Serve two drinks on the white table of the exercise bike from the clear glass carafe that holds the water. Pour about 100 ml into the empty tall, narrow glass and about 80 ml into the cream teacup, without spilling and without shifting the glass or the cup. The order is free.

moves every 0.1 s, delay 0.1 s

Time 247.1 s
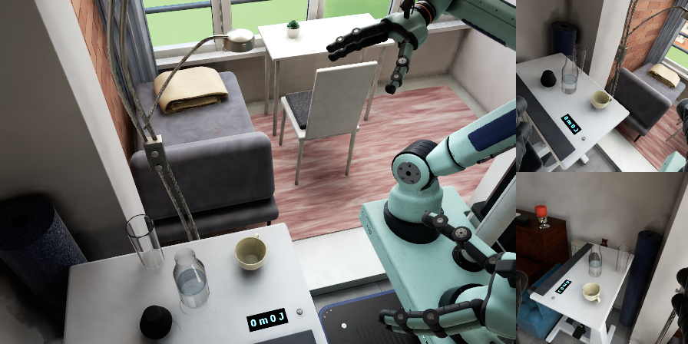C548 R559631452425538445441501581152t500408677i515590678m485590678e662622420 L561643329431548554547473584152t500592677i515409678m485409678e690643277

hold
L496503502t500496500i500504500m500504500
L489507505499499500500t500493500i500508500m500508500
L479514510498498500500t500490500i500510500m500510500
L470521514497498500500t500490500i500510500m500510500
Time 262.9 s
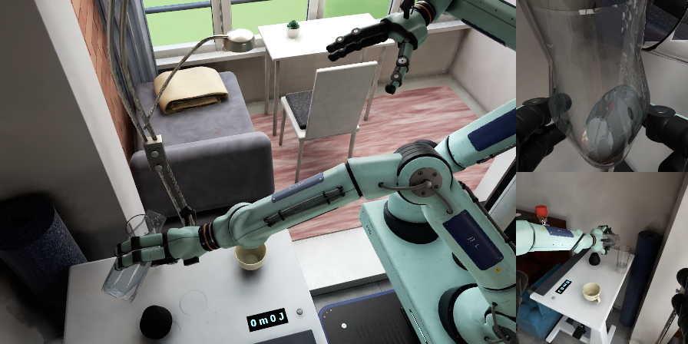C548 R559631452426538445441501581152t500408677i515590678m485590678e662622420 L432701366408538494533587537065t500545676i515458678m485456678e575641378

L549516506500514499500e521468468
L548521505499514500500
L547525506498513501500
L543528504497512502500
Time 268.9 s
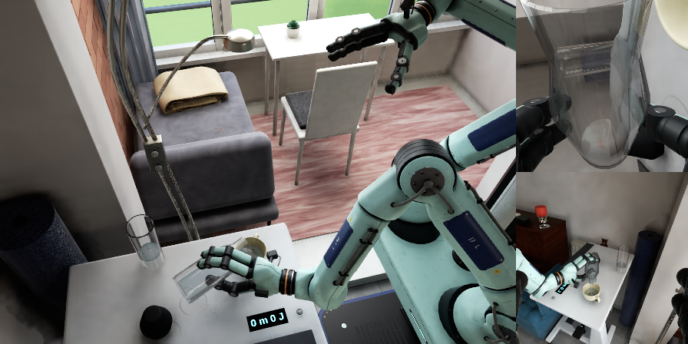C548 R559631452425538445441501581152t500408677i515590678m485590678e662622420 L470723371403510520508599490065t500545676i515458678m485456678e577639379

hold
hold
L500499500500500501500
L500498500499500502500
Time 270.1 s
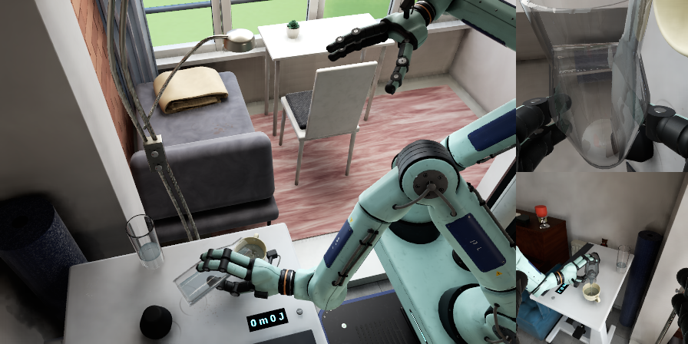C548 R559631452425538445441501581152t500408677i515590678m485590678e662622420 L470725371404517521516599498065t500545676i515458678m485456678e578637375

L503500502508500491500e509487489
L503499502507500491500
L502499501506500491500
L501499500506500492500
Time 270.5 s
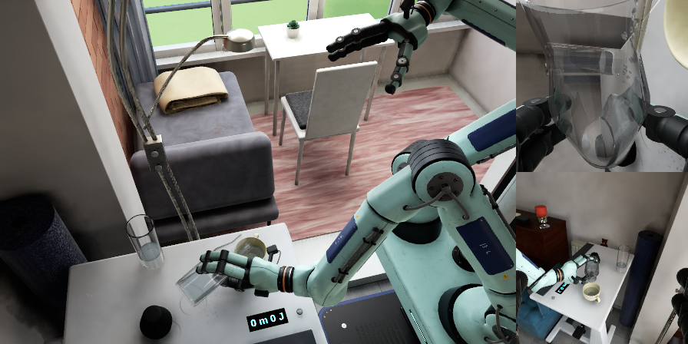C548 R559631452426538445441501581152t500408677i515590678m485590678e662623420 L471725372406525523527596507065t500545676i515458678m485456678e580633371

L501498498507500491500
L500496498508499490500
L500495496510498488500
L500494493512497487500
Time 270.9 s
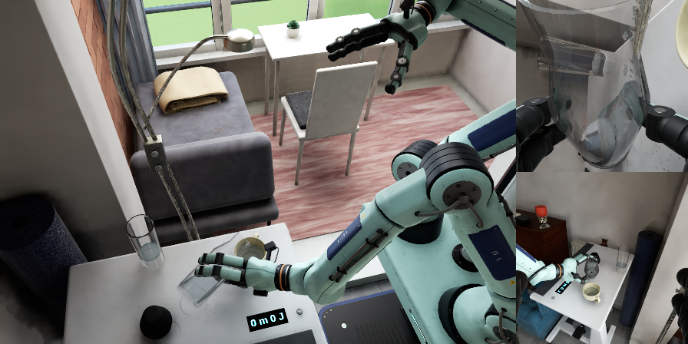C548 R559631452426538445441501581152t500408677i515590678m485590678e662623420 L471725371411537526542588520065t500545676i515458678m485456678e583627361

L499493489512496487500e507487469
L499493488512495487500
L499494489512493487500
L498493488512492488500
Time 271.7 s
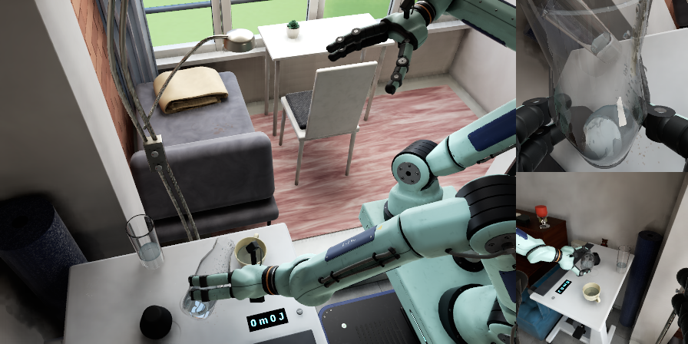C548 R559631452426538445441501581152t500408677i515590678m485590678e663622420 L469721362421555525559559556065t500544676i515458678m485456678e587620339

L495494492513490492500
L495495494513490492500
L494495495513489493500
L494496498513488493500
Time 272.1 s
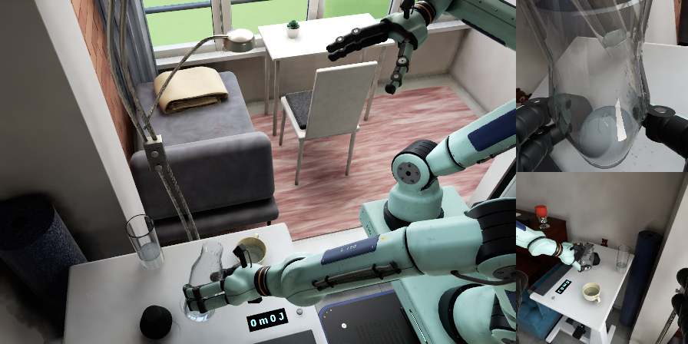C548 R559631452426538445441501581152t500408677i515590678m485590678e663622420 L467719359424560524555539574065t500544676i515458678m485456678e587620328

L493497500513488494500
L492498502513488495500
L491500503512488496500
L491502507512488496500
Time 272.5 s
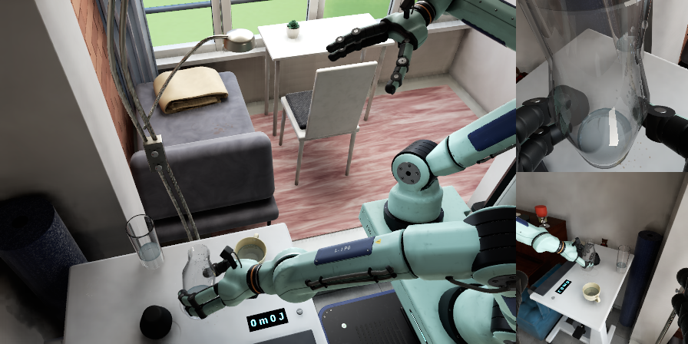C548 R559631452425538445441501581152t500408677i515590678m485590678e662622420 L463718359425562522541517590065t500544676i515458678m485456678e585622327

L491504511512488497500
L491506512510489498500
L492510513507492499500
L493513513505495500500
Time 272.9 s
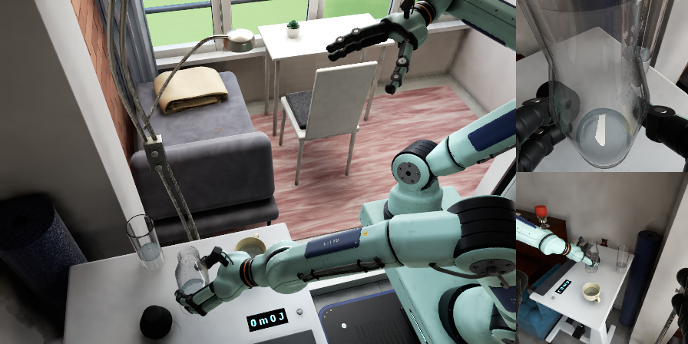C548 R559631452425538445441501581152t500408677i515590678m485590678e662622420 L460721363424562520528503596065t500544676i515458678m485456678e582624332

L496513510
L498510505
L499507502
L500506501500499500500
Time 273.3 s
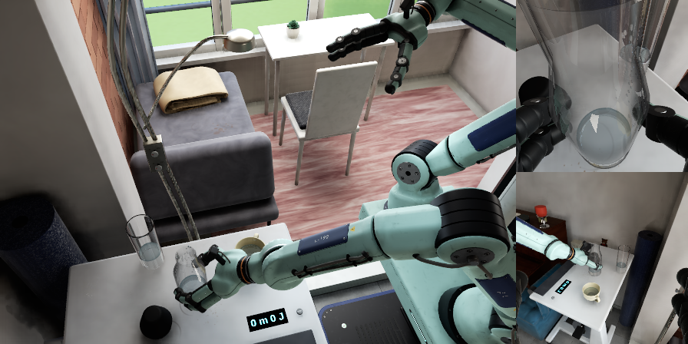C548 R559631452425538445441501581152t500408677i515590678m485590678e662622420 L458726367424562520525500597065t500544676i515458678m485456678e578626337

L500503500
hold
hold
hold
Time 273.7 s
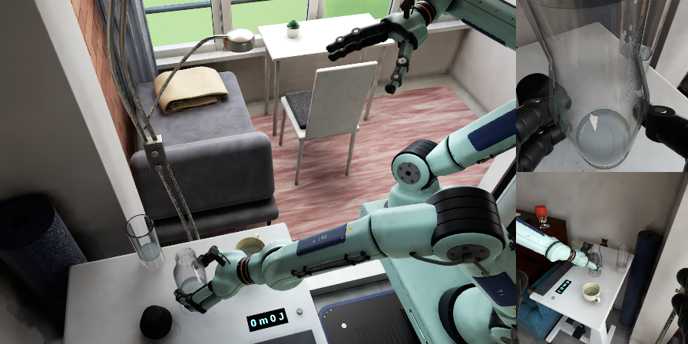C548 R559631452425538445441501581152t500408677i515590678m485590678e662622420 L458727367424562519525500597065t500544676i515458678m485456678e577627339

hold
L500500500t500472493i500522495m500522496
Lt500488498i500510499m500509499
Lt500501500i500500501m500500501
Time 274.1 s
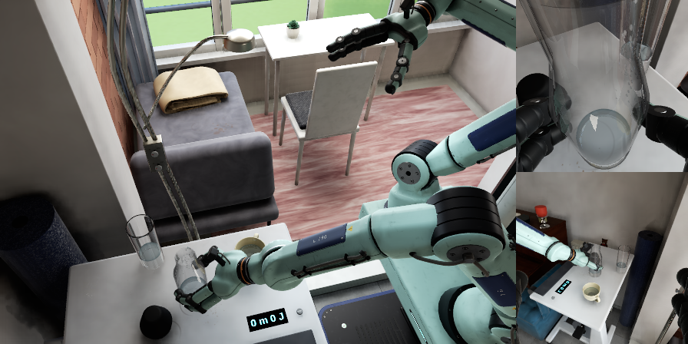C548 R559631452425538445441501581152t500408677i515590678m485590678e662622420 L458727367424562519525500597066t500545676i515458678m485456678e577627339

L501500500i500499500m500499500
hold
Lt500500499i500500499m500499500
Lt500501500i500499500m500498500
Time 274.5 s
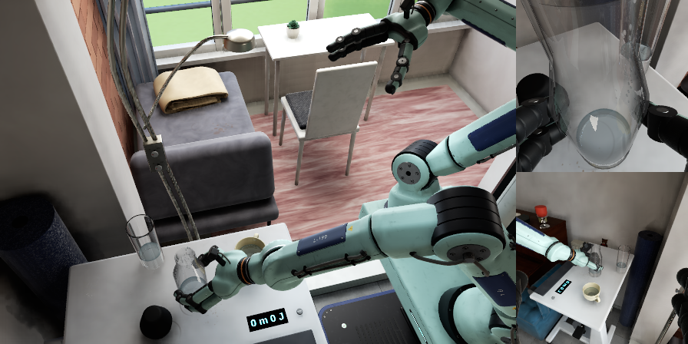C548 R559631452425538445441501581152t500408677i515590678m485590678e662622420 L458727367424562519525500597070t500547676i515456678m485453678e577627339

Lt500506500i500493500m500494500
Lt500510501i500488500m500491500
Lt500511501i500487500m500490500
Lt500510500i500489500m500490500
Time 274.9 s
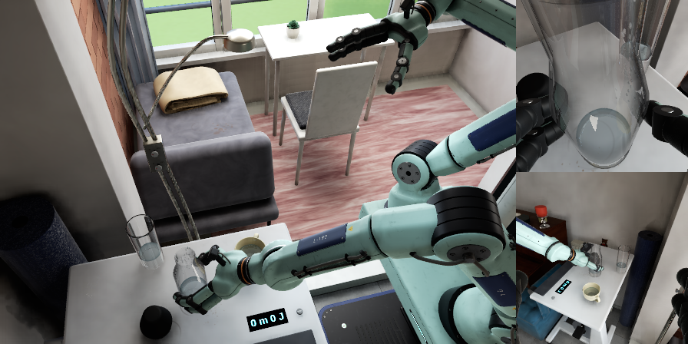C548 R559631452425538445441501581152t500408677i515590678m485590678e662622420 L458727367424562519525500597089t500556677i515445678m485445678e577627339

Lt500510500i500490500m500489500
Lt500510500i500490500m500489500
hold
Lt500504500m500497500
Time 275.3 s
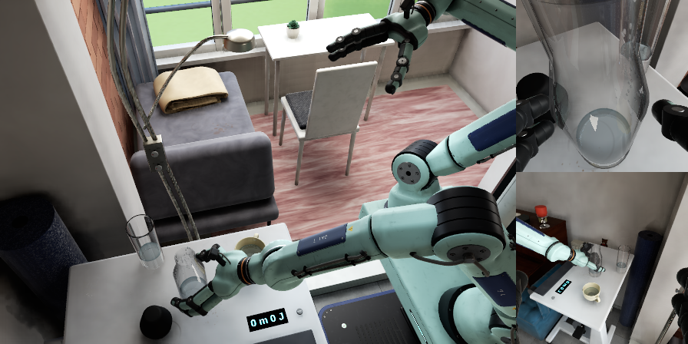C548 R559631452425538445441501581152t500408677i515590678m485590678e662622420 L458727367424562519525500597112t500568677i515434679m485433678e577627339

hold
hold
hold
hold
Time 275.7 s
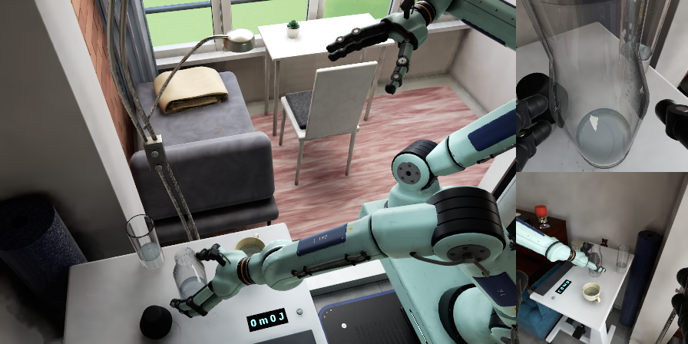C548 R559631452425538445441501581152t500408677i515590678m485590678e662622420 L458727367424562519525500597114t500569677i515433678m485432678e577627339

L505496499
L511490497
L519482495
L525476493
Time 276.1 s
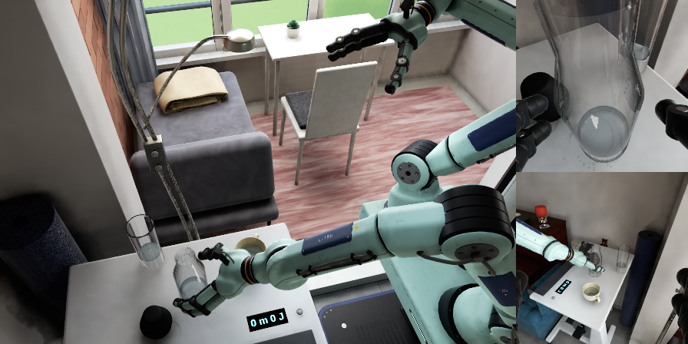C548 R559631452426538445441501581152t500408677i515590678m485590678e662622420 L461725366424561519525500597114t500569677i515433678m485432678e580625338

L530469492
L533463492
L534459492
L532458492
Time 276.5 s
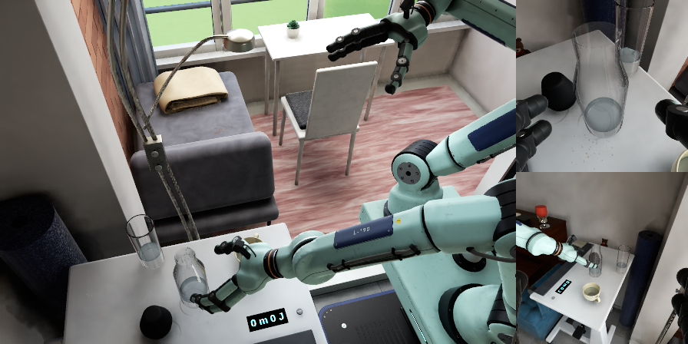C548 R559631452426538445441501581152t500408677i515590678m485590678e662622420 L476709363423561520525500597114t500569677i515433678m485432678e599614333

L527461493
L522465494
L515473496
L510481497
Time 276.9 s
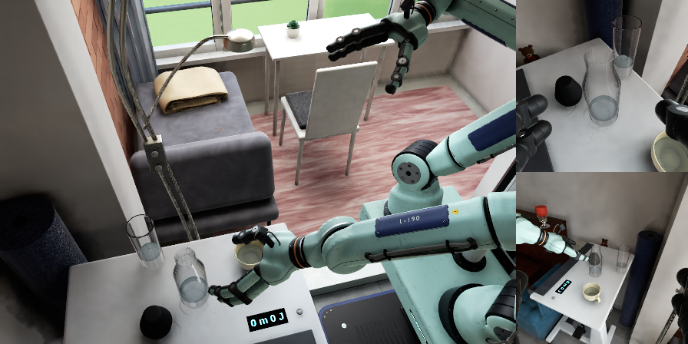C548 R559631452426538445441501581152t500408677i515590678m485590678e662622420 L485695360423561520525500597114t500569677i515433678m485432678e612610329

L505490499
hold
L500499499
hold
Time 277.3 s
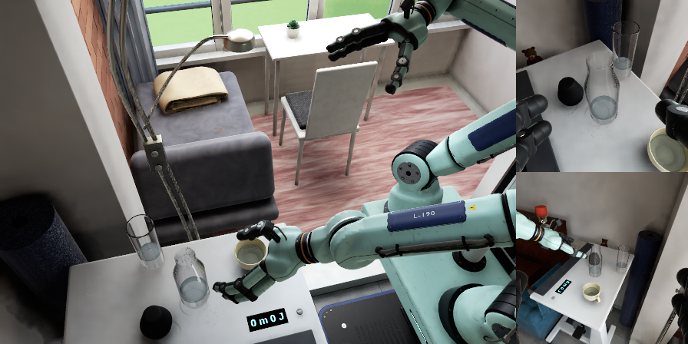C548 R559631452425538445441501581152t500408677i515590678m485590678e662622420 L487692360424562519525500597114t500569677i515433678m485432678e617609328

hold
hold
hold
hold
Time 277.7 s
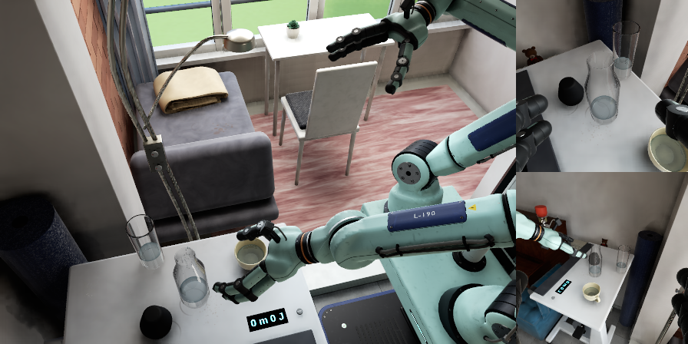C548 R559631452425538445441501581152t500408677i515590678m485590678e662622420 L487692360424562519525500597114t500569677i515433678m485432678e617609328

hold
hold
hold
hold
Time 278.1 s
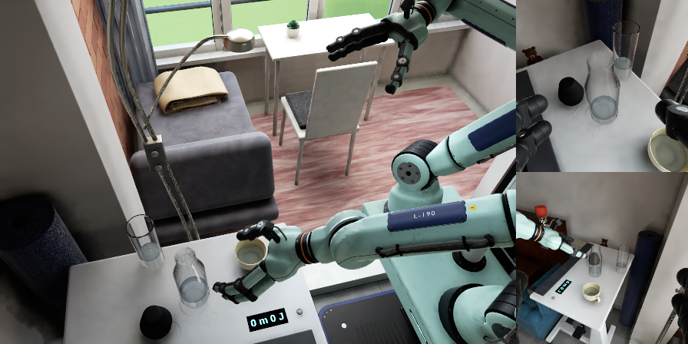C548 R559631452425538445441501581152t500408677i515590678m485590678e662622420 L487692360424562519525500597114t500569677i515433678m485432678e617609328

hold
hold
hold
hold
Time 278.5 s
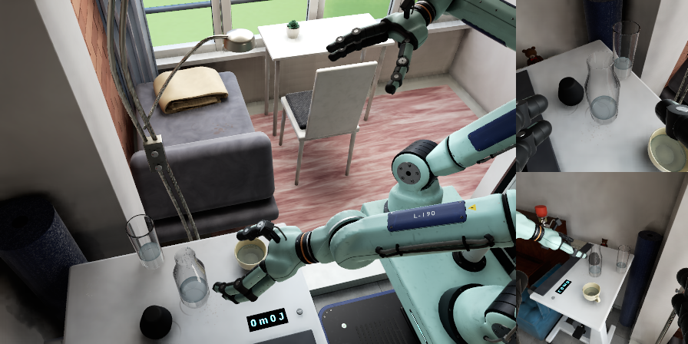C548 R559631452425538445441501581152t500408677i515590678m485590678e662622420 L487692360424562519525500597114t500569677i515433678m485432678e617609328

hold
hold
hold
hold
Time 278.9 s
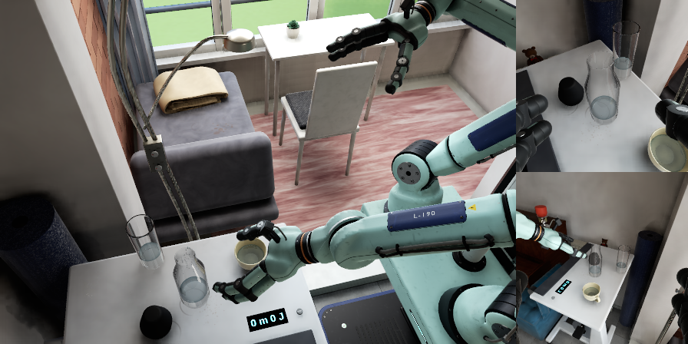C548 R559631452425538445441501581152t500408677i515590678m485590678e662622420 L487692360424562519525500597114t500569677i515433678m485432678e617609328

done
